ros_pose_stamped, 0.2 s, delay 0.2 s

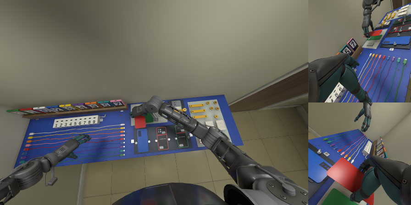R 413 68 99, 9 2 -100, 2 100 2, 72, tips 15 3 125, 24 90 125, 6 89 126, -10 40 61. L 252 414 156, 0 0 -100, -82 57 0, 96, tips 15 12 123, 21 -106 124, 4 -106 125, -13 -107 122. Base. Head -9 69. Camera 215 -8 818, 36 -5 -93, -15 -99 0
right_pose: {position: {x: 0.4128, y: 0.0679, z: 0.0995}, orientation: {x: 0.011, y: 0.999, z: 0.010, w: 0.045}}
right_gripper: {position: 0.0717}
right_thumb: {thumb_x: 0.0152, thumb_y: 0.0028, thumb_z: 0.1247}
right_index: {index_x: 0.0237, index_y: 0.0895, index_z: 0.1253}
right_middle: {middle_x: 0.0061, middle_y: 0.0895, middle_z: 0.1255}
right_ring: {ring_x: -0.0100, ring_y: 0.0404, ring_z: 0.0614}
left_pose: {position: {x: 0.2522, y: 0.4144, z: 0.1555}, orientation: {x: 0.465, y: -0.885, z: 0.001, w: 0.003}}
left_gripper: {position: 0.0960}
left_thumb: {thumb_x: 0.0150, thumb_y: 0.0120, thumb_z: 0.1231}
left_index: {index_x: 0.0211, index_y: -0.1057, index_z: 0.1242}
left_middle: {middle_x: 0.0040, middle_y: -0.1062, middle_z: 0.1253}
left_ring: {ring_x: -0.0125, ring_y: -0.1069, ring_z: 0.1215}
base: {forward: 0.0000, left: 0.0000, turn_left: 0.000}
head: {pan: -0.151, tilt: 1.199}

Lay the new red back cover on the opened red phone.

right_pose: {position: {x: 0.3380, y: 0.0040, z: 0.0987}, orientation: {x: 0.016, y: 0.999, z: 0.011, w: 0.041}}
right_gripper: {position: 0.0567}
right_thumb: {thumb_x: 0.0152, thumb_y: 0.0084, thumb_z: 0.1251}
right_index: {index_x: 0.0235, index_y: 0.0880, index_z: 0.1254}
right_middle: {middle_x: 0.0061, middle_y: 0.0872, middle_z: 0.1255}
right_ring: {ring_x: -0.0100, ring_y: 0.0404, ring_z: 0.0613}
left_pose: {position: {x: 0.2519, y: 0.4141, z: 0.1556}, orientation: {x: 0.465, y: -0.885, z: 0.001, w: 0.003}}
base: {forward: 0.0000, left: 0.0001, turn_left: 0.000}
head: {pan: -0.153, tilt: 1.199}
